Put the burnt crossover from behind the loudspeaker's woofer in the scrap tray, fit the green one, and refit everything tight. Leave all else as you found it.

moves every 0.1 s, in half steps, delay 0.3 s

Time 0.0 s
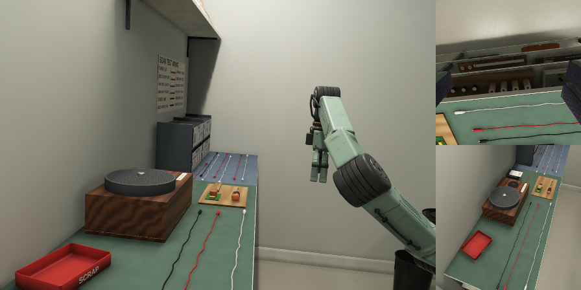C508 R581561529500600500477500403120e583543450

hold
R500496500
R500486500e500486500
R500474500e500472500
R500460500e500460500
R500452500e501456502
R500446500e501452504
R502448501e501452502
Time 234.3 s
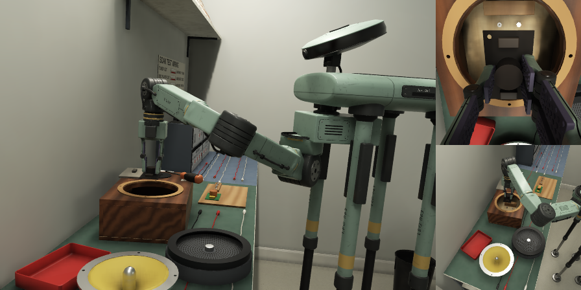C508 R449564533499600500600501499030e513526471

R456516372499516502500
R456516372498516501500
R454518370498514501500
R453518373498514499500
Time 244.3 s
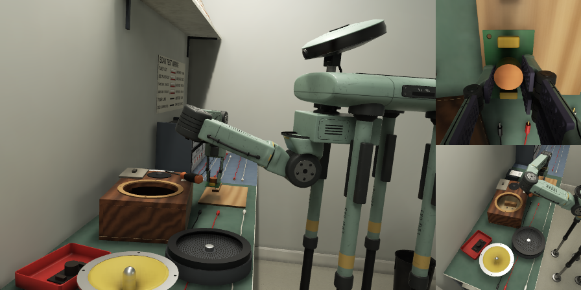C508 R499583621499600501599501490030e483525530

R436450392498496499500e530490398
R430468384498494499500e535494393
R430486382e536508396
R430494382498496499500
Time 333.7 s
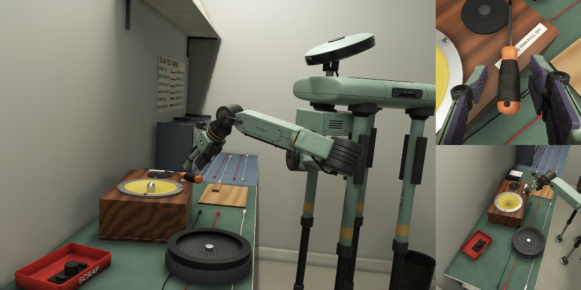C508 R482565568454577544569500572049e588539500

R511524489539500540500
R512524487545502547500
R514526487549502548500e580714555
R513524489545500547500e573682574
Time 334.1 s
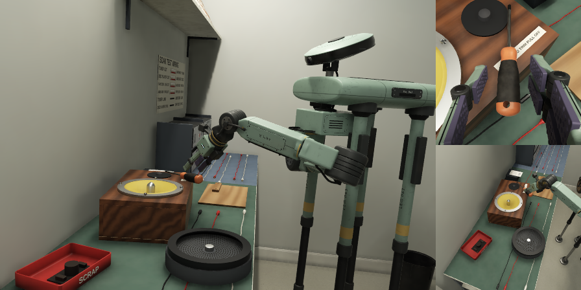C508 R483568568446565552569500572049e598557500

R511522491539500540500e551650580
R508522494532500534500e525632583
R500524500521500520500e506594564
R494526507509500511460
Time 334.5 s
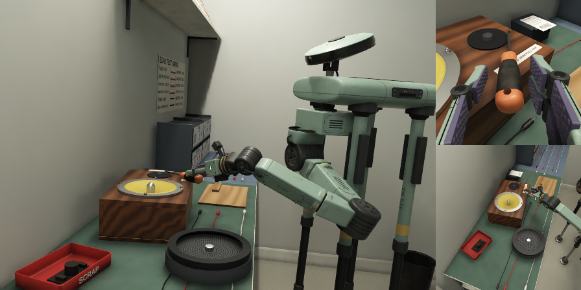C508 R486573565430524567569500572049e612596514

R494520507501502502460
R497508503500500500460
R500502500501500498460
R500500500500500500464
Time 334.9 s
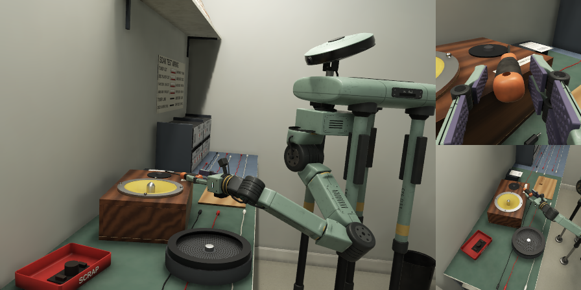C508 R485578566428505569570500572047e613610523

hold
hold
hold
hold
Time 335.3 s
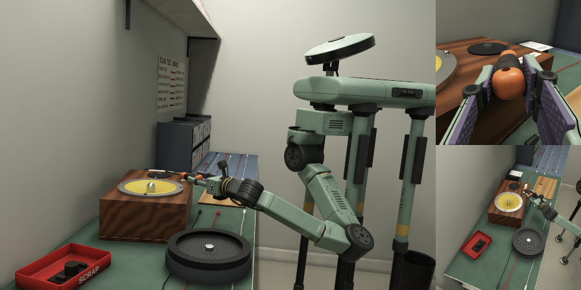C508 R485578566428505570570500572032e613610523

hold
hold
hold
Re495508505
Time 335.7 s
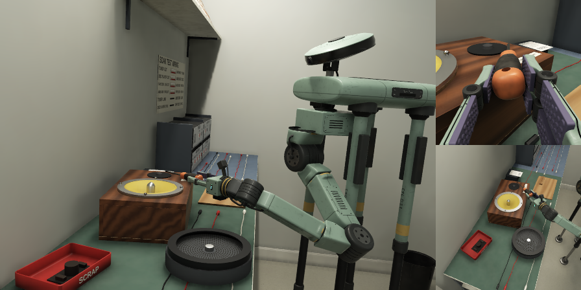C508 R485578566428504570570500572031e612610523

Re484534522
Re471556540
Re462564550
Re456566556
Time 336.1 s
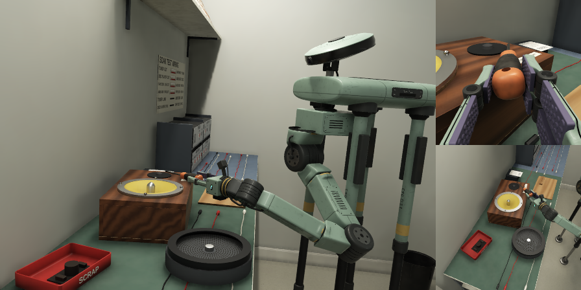C508 R485578566428505570570500572031e611613525

R500500500500500500500e453562558
Re451554557
Re449550557
Re447546558
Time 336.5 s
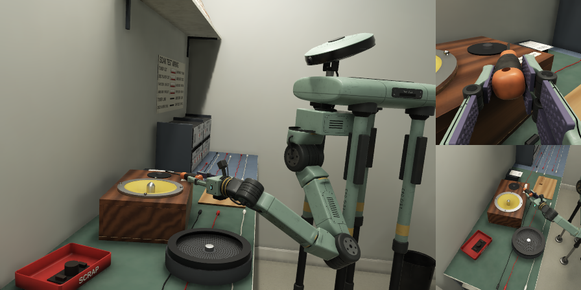C508 R485578566428505570570500572031e605623533

Re448538554
Re449532550
Re452528547
Re455522544
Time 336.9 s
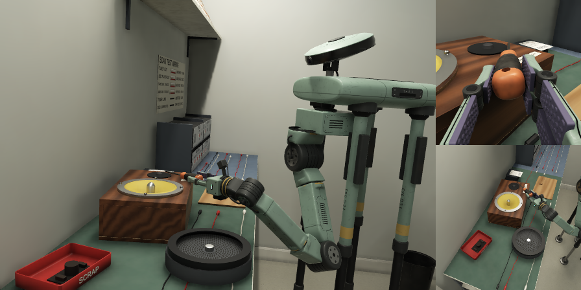C508 R485578566428505570570500572031e592635547

R498498499e461514535
R499476498501500496500e478494488
R499446496503498490500
R498428485508496469500
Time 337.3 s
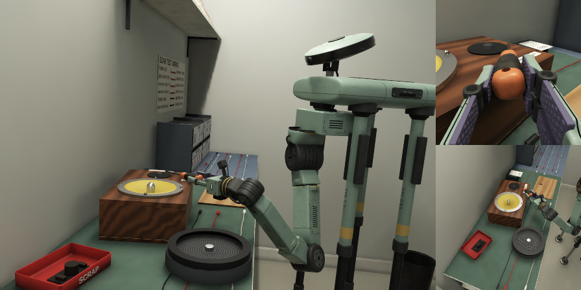C508 R485578566428505570570500572031e583639555

R494424476514494448500
R487424470518486432500
R483426471521480423500
R478430473522472419500
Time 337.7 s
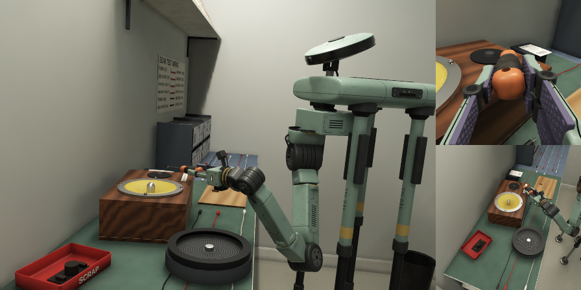C508 R485567563429514569568486572031e582626532

R476432475520466418500
R473436478517460422500
R470438481515456423500
R464444486512450426500
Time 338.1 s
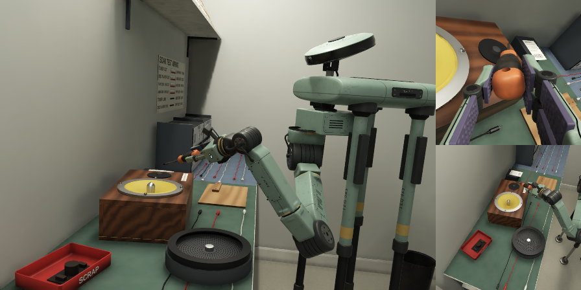C508 R481553558435543563537446576031e577591506

R461448490509446430500
R458452493506442433500
R456454494501438436500
R453458498498432439500
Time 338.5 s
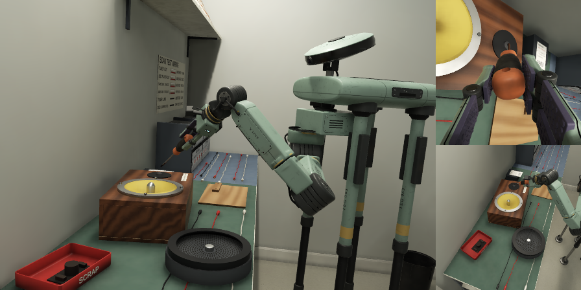C508 R474540554449570549478434572031e567554500

R452464500492430444500
R448470500489426447500
R446476502484424450500e411408590
R446484502481424455500e405434597
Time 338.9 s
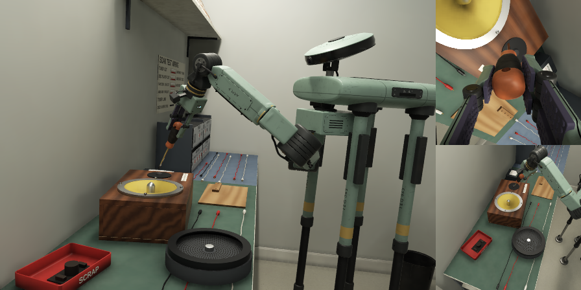C508 R465531553468589531425456549031e554523510

R449492503477428461500e407452599
R462510504480444474500
R474530503483462485500
R488534499491482494500
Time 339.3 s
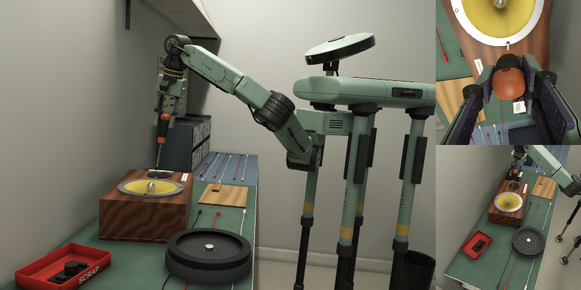C508 R455527553491599510401490504031e535508529

hold
R498504499
hold
hold
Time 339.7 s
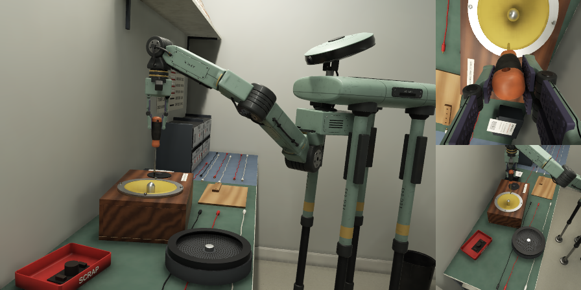C508 R450531553500600499402500480031e530507534

hold
R501502534
R500502560
R500504554
R501508521
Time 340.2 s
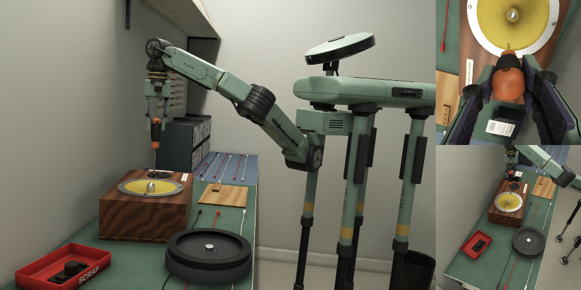C508 R450531553500600499402500480031e530507534

R500512500
R501514498500506500500
R500510500500546500500
R499508498498588499500
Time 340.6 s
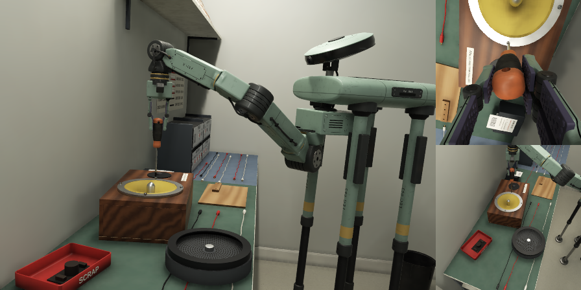C508 R450533562500600499402500481031e528507535

R497508497501612498500
R499508498501616498500
R499508498500620500500
R499508498500618500500
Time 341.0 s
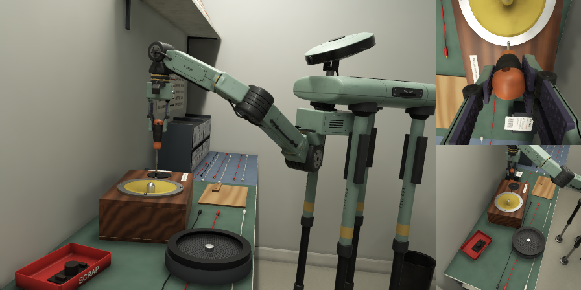C508 R450533562500600499402500520031e527510535

R497508497500618500500
R497508497500618500500
R497508497500618500500e501508496
R498508499500618500500e502500499
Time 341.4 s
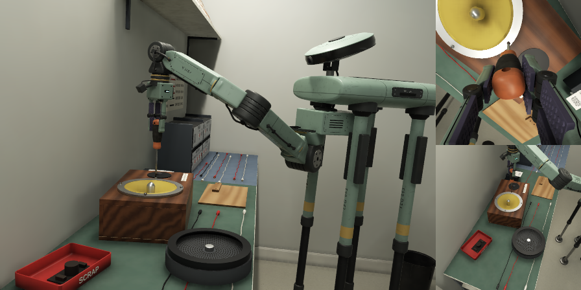C508 R450533562499600500449500586031e525513534

R498506499498618501500e502500499
R498506499498618501500e501504496
R496506499500618500500e499504498
R496506499500618500500e501502498
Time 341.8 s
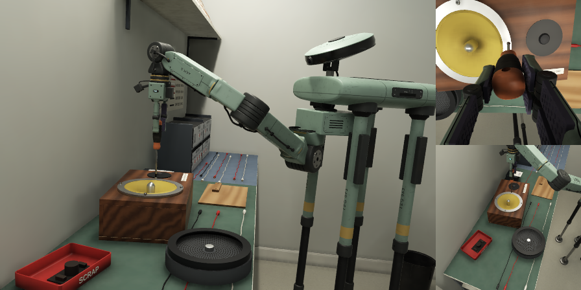C508 R450533562499600501519500598031e525514533

R496506499500620500500e500500500
R498506499499620502500
R498506499499620502500e501502498
R498506501499620502500e502498501
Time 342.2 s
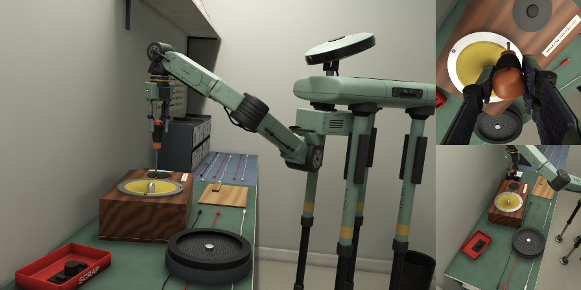C508 R450533562500600501590500544031e525514534

R498506501500618500500e502498501
R498506501500620500500e500498500
R498506499500620500500e501500498
R498506499500618500500e502502499
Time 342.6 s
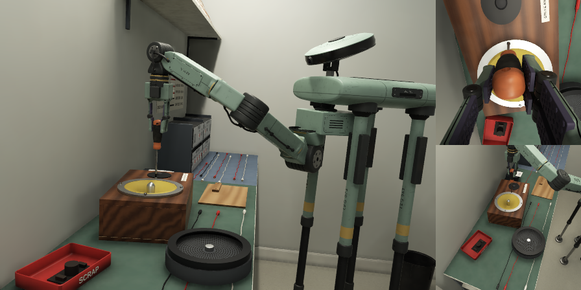C508 R450533562500600501596500473031e525514534

R498506499500618500500e502502499
R500506500500612500500e502500499
R500506500500572500500
hold
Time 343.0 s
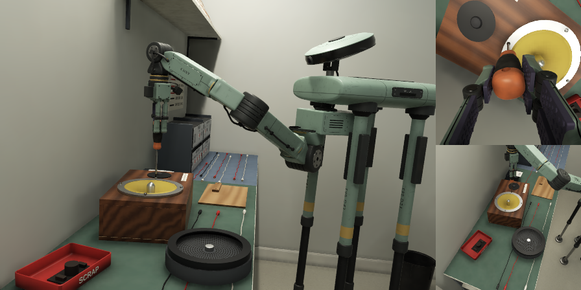C508 R450534562501600500546500411031e524513534

R498506499500506500500
hold
hold
R498498499
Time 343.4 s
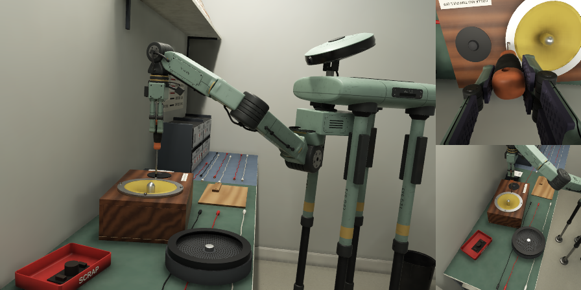C508 R450534562501600500494500400031e525513534

R498490499500492500500e504484507
R499488502500452500500e510476509
R501492502499408502500
R500498500499386502500
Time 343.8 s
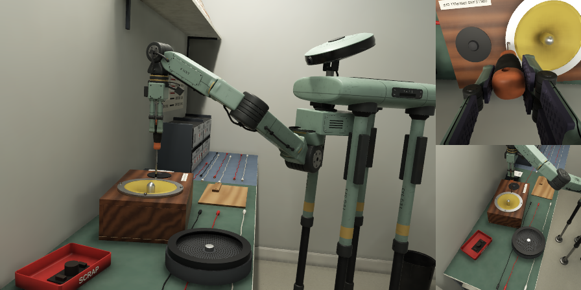C508 R449533562501600500495500400031e525512535

R498500499502380501500
R498498499502380501500
R498498499500376500500
R501500498500376500500
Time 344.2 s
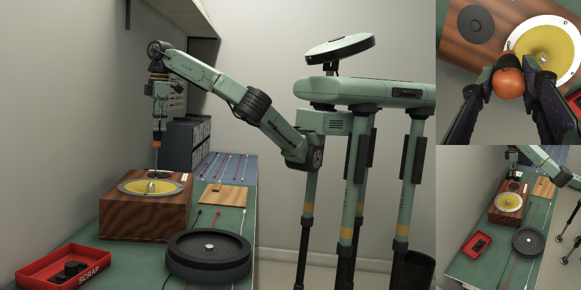C508 R449532562500600501562500421031e527508536

R498500499500380500500
R499500498500380500500e504494501
R498500499500380500500e498502499
R501502498500380500500e499504496
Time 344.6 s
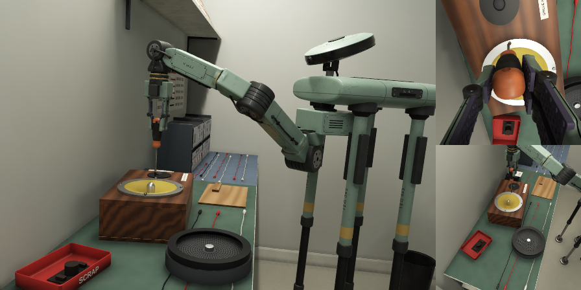C508 R449532562500600501599500486031e529505537

R501500498500380500500e501502498
R501498498500378500500e502500501
R501500498500376500500e502500501
R502500499500378500500e502500499
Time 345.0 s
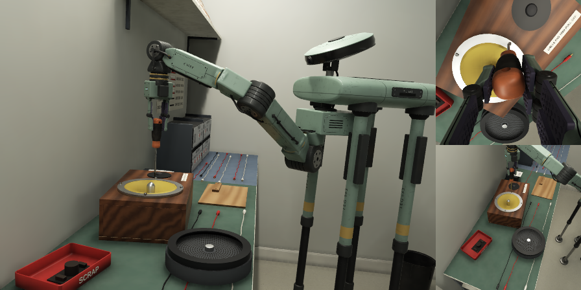C508 R449532562499600500569500572031e529505537

R502500499500380500500e501500498
R502500499500382500500e500500500
R502500501500380500500e500500500
R502500501500378500500e500500500
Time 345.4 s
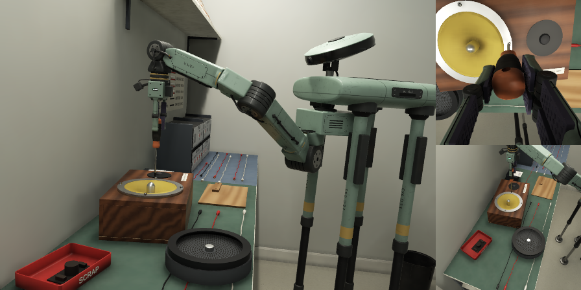C508 R449532562499600500489500599031e530504537

R502498501500378500500e500500500
R502500501500380500500e498500501
R502502501500386500500e498500499
R501508502500426500500
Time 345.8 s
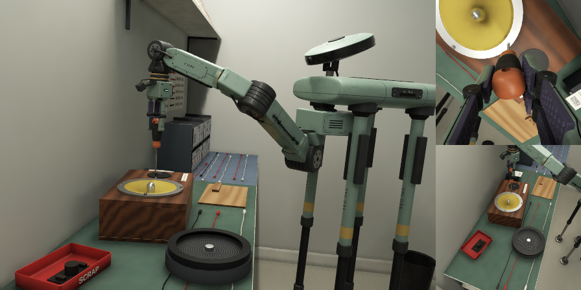C508 R450532562500600500418500557031e530505537

R500512500500476500500
R498510499500542500500
R499504498498592499500
R499504498498616499500
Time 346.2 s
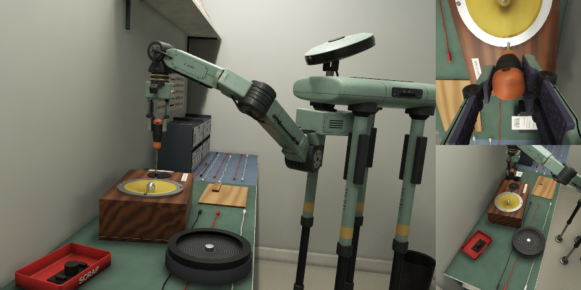C508 R450534562500600500400500508031e530505536

R499504498500620500500
R497504497500624500500
R496504499498624499500
R496504499498624499500
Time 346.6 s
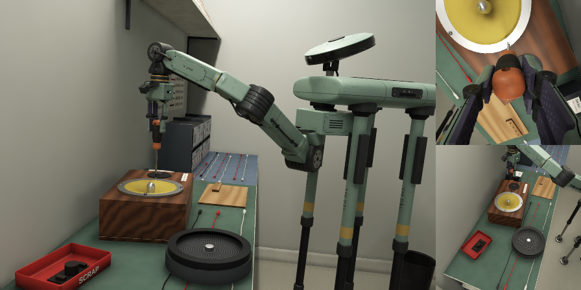C508 R450534562499600500430500571031e528509535

R498504499499624502500
R499504498499624502500
R498504499499624502500e495512497
R496504499499624502500e498504499
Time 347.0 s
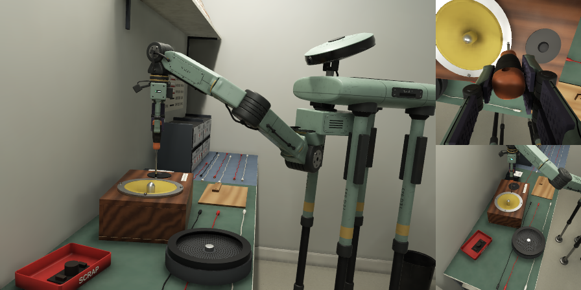C508 R449534562500600500508500600031e525513534

R498504501499624502500
R498504501499624502500e501500498
R498504501499624502500e502496499
R498504501499624502500
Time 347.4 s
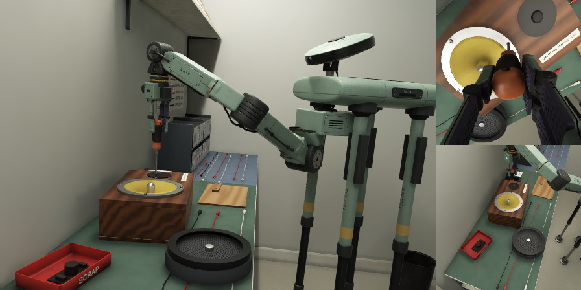C508 R449534562500600501581499559031e524515534

R499504502499622502500e502500499
R499504502499622502500e505496497
R500504500501624502500e505498495
R498504499502624501500e502500499
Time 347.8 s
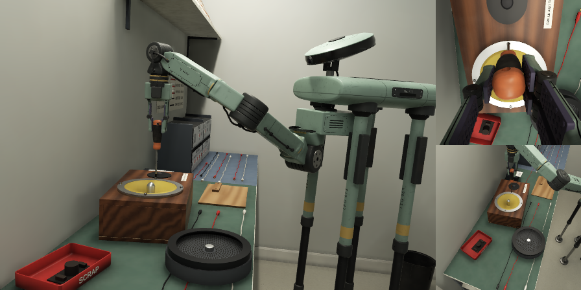C508 R449534562501600500597499477031e524514534

R498504499502624501500e502500499
R499504502500624500500e505502497
R500504500502616501500e503500497
R500504500502576501500
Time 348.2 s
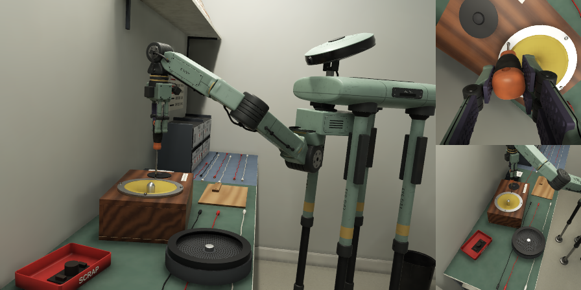C508 R450534562501600500547500412031e525513534

R500504500502532501500
hold
hold
R498496501
